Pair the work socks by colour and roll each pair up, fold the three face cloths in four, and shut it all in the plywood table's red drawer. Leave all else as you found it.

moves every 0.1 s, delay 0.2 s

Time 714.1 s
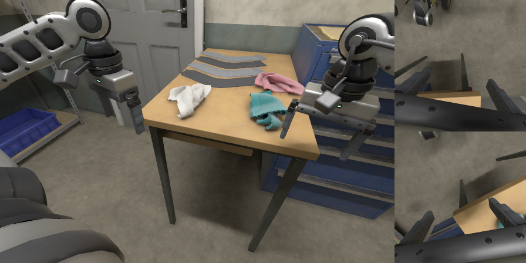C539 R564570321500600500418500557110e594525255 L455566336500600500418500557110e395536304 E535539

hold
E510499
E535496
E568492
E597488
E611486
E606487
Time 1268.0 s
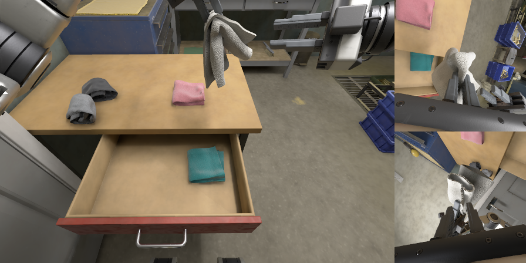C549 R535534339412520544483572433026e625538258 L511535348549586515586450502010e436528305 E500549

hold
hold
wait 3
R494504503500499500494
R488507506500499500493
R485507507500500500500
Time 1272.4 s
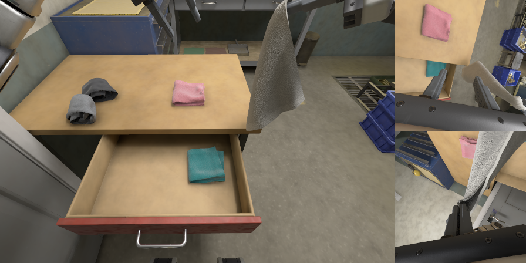C549 R540523342426546549493567426002e623527264 L492537354543588519590456502055e425529303 E500549

R511488493495504489500 L486523517504498507500
R511489493495504489500 L486523516503498507500
R512489493495504490500 L486523516503499507500
R511489494495504490500 L487521516503499507500
R507493496 L491513510502499504500
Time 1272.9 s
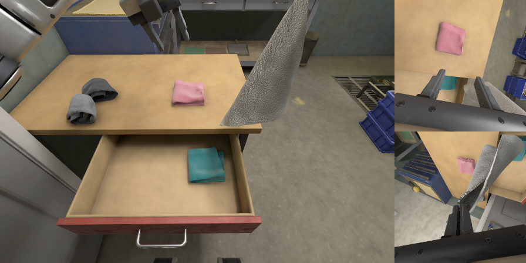C549 R546517338441564550499561421002e621520267 L484549363531592525595468502059e424532302 E500549

hold
hold
hold
hold
hold
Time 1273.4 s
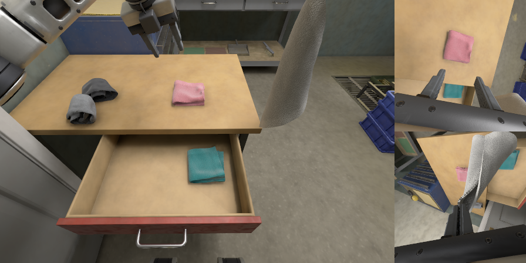C549 R549514336449571549501557418002e619516268 L481555367525593528596474502059e424533302 E500549

L500514507502500502500
L499529514503499504500
L499536518503499504500
L499534518503499503500
L499534517503500503500
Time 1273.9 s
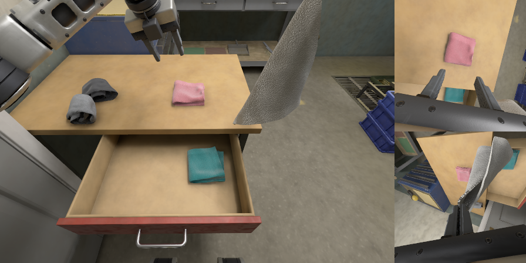C549 R549514336448570549501558418002e619517268 L481559369523593530597476502059e425536302 E500549

L498534517503500504500
L498534517503499504500
L499534517503499503500
L499534518503499503500
L499531516503499504500
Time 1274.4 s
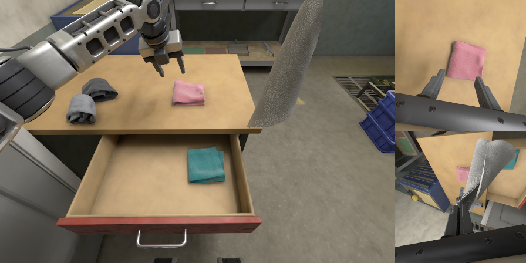C549 R549514336448570549501557418002e619517268 L480580380515592535599483502059e430542303 E500549

L499519510
L500506503
L500500500
hold
hold
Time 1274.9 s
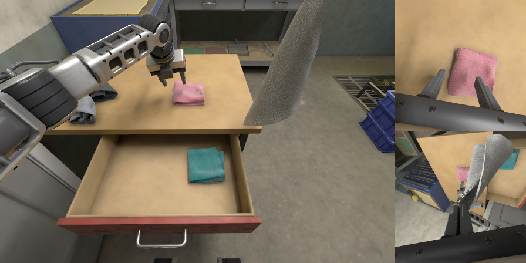C549 R549514336448570549501557418002e619517268 L479592386511592538599487503059e436546303 E500549

hold
hold
hold
hold
hold
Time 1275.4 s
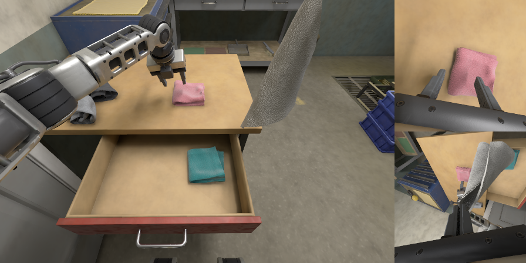C549 R549514336448570549501557418002e619517268 L479592386511592538599487503059e436546303 E500549

hold
hold
hold
hold
hold
